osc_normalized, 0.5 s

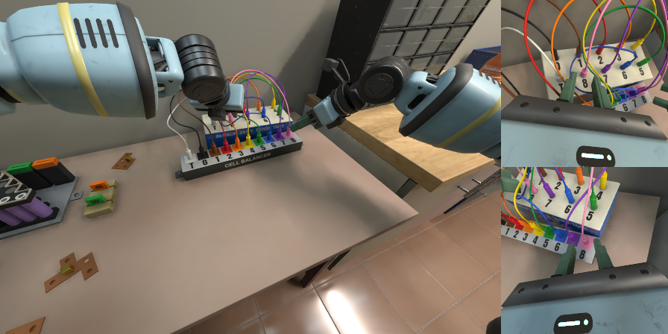R 666 -190 904, 51 48 -71, 69 -73 0, 34. L 696 6 935, 69 -16 -70, -22 -97 0, 29. Base. Camera 238 -9 1168, 71 -7 -70, -10 -99 0

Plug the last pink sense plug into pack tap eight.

[-0.422, -0.204, 0.476, 0.000, 0.000, 0.000, -0.50, -0.474, -0.043, 0.470, 0.011, -0.007, 0.001, -0.45, 0.000, 0.000, 0.000]
